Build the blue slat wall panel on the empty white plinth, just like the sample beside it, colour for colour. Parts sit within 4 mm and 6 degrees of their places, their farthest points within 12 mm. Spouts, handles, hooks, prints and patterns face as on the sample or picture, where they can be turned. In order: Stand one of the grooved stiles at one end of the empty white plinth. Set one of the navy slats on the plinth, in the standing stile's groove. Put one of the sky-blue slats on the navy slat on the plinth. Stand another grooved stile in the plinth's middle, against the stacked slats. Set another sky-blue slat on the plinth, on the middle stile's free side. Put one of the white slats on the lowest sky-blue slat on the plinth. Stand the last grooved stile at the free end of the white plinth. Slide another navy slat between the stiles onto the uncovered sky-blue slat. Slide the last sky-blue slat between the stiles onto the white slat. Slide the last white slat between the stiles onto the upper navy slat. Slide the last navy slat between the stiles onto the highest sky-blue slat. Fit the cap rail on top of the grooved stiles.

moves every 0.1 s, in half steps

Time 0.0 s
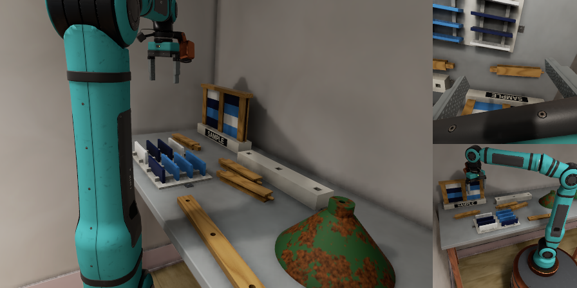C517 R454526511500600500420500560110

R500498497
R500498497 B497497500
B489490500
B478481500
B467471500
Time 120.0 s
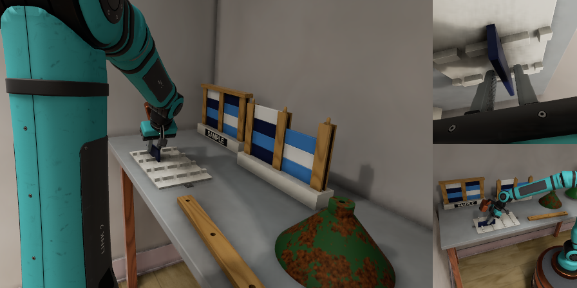C517 R447585494471582550414501449027

hold
R500498497500502500473
hold
hold
hold
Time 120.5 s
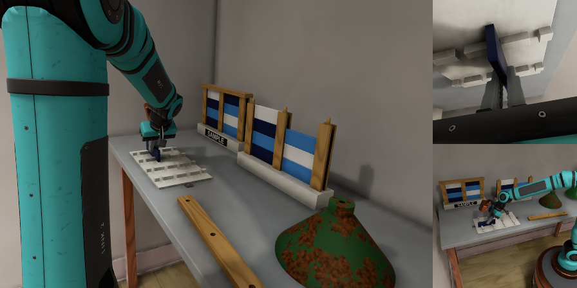C517 R447585495472582550413500450008

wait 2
R500476497
R503454497
R520430489
R542418477
R571414463
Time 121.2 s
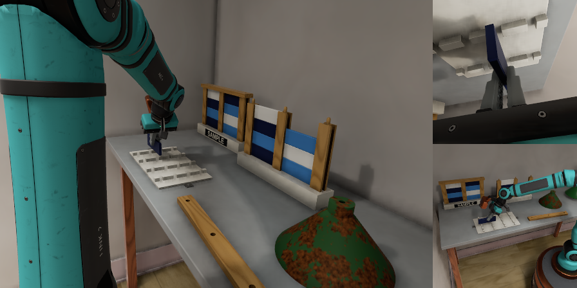C517 R449577494472582550413500450008

R595416453
R609422445
R619424440500500500500
R623428439
R623430439
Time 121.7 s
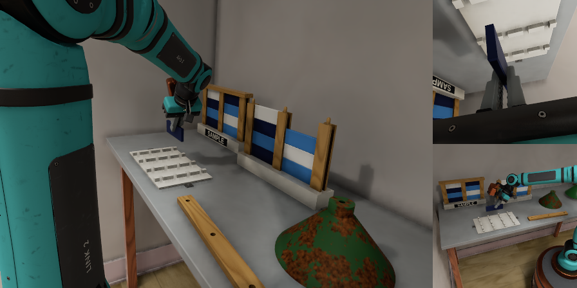C517 R470561483471582550413500450008

R624434438
R624436438
R624438438
R626440439
R626438439
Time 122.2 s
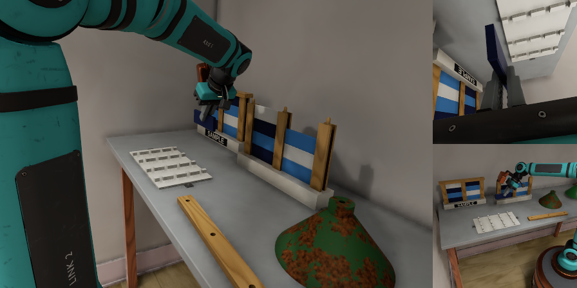C517 R495548471471582550413500450008

R627438438
R627440438
R627442438
R627442438
R627444438
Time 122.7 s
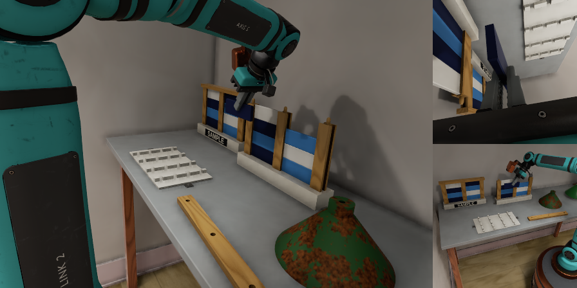C517 R520537459471582550413500450008

R627446438
R627448438
R630450438
R629454439
R620468442
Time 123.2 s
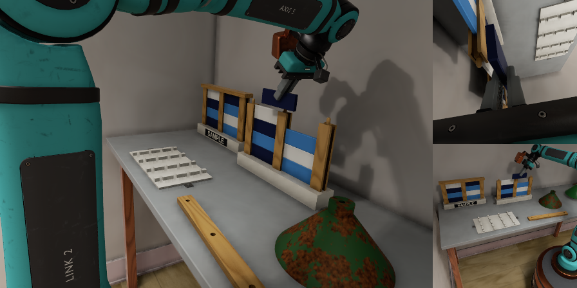C517 R546526447471582550413500450008

R605482449
R573506463
R544520479
R517522491
hold
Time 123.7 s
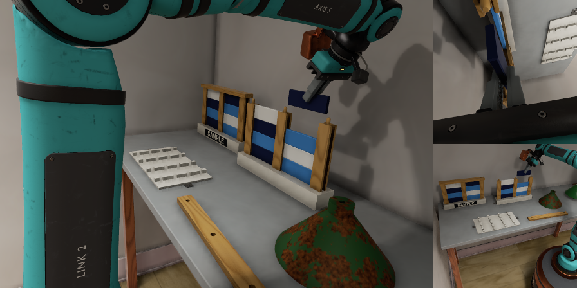C517 R561527440471582550413500450008

R499504499
hold
hold
hold
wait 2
R496498501
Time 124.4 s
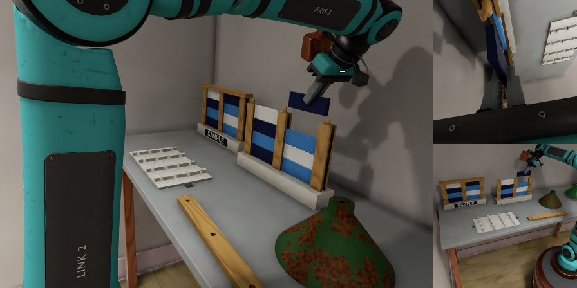C517 R561528440471582550413500450008

hold
hold
R496496499
hold
hold
R497506500
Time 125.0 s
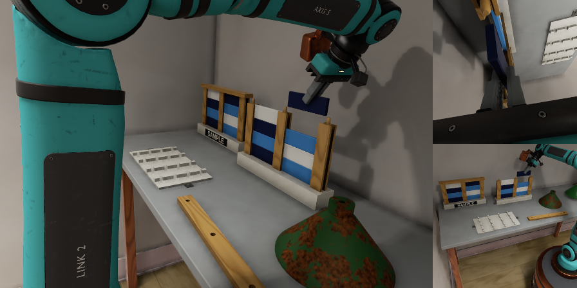C517 R561528440471582550413500450008

R497516500500498500500
R497526500
R497528500
R497532500
R499538499
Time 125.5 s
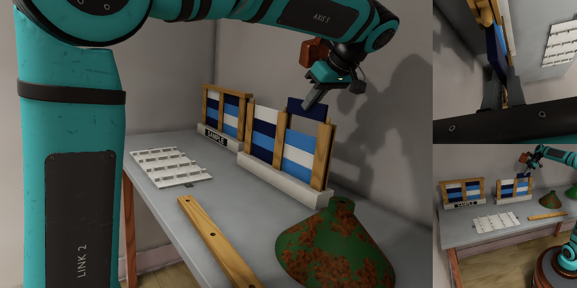C517 R561532440471582550414500449008

R499548499
R499554499
R497550500
R497536500499500499500
R497520497
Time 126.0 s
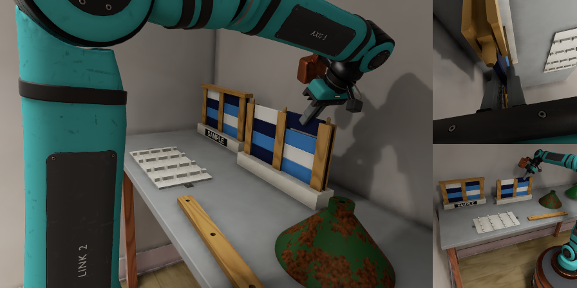C517 R561542440471582549414500449008

R499508499
hold
R499500499
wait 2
R499500499500500500516
hold
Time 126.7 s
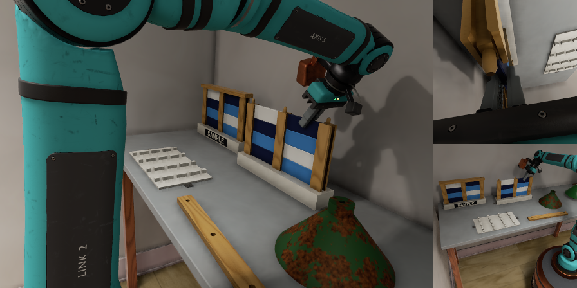C517 R561543440471582549414500449014

hold
hold
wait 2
R497478500
R496460499
R493438493
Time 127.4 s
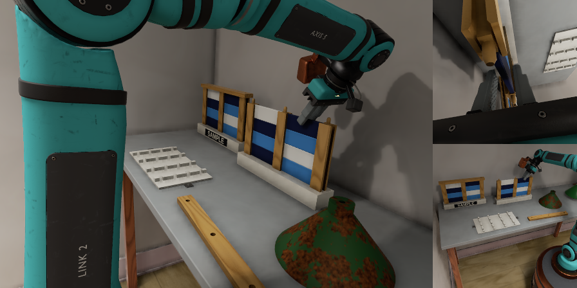C517 R561540440471582549414500449024

R486430483
R466446460499502499500
R448470436499502499540
R429502415499504499500
R422526403
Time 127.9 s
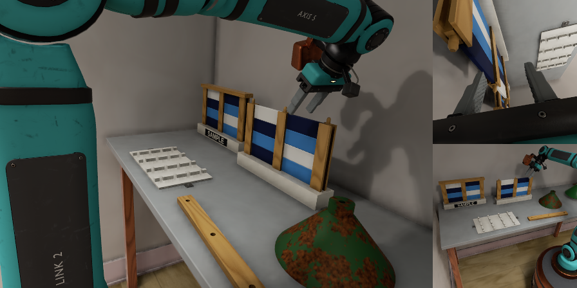C517 R552533430472582549413500450064

R419544400499504499500
R419554397
R419560400497504500500
R422564400
R424568401497504500500
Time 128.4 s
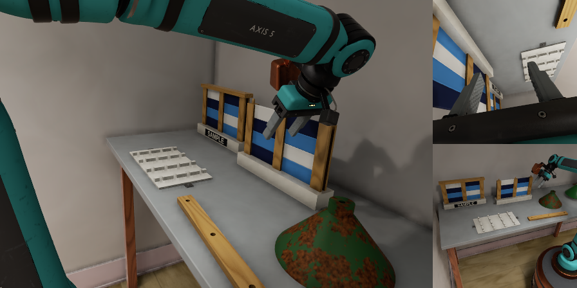C517 R537545410474583550412500453064

R424570404496502499500
R424572404496504499500
R425572405
R425574405
R426578407499502499500
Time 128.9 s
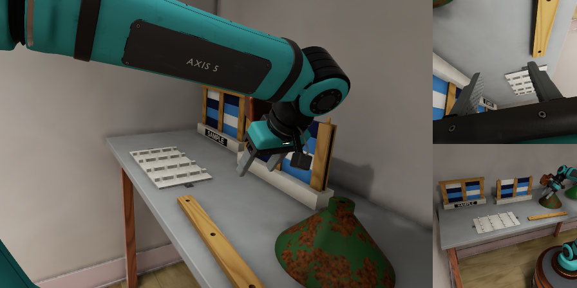C517 R522560391475583549411500455064

R426580410497504497500
R428584414
R431584422496504499500
R436584434
R450574459
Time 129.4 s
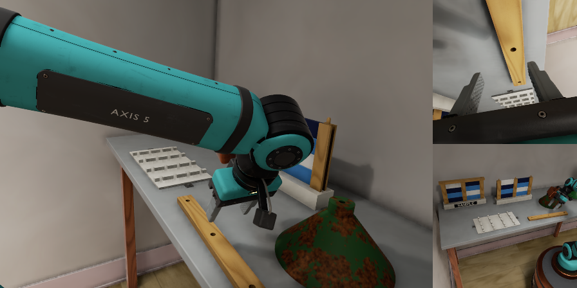C517 R508577375477584549410501457064

R467558482
R483534497
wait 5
R501500499
hold
hold
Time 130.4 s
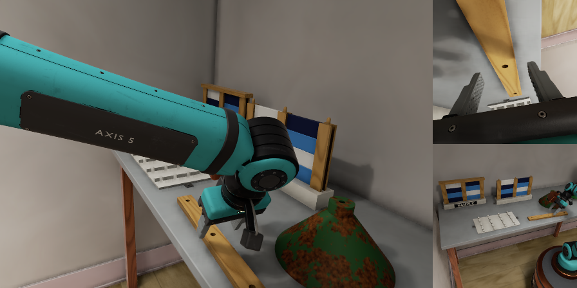C517 R505583374477585548410500457064

R500510506
R496522513
R493534518
R490538521
R492536520
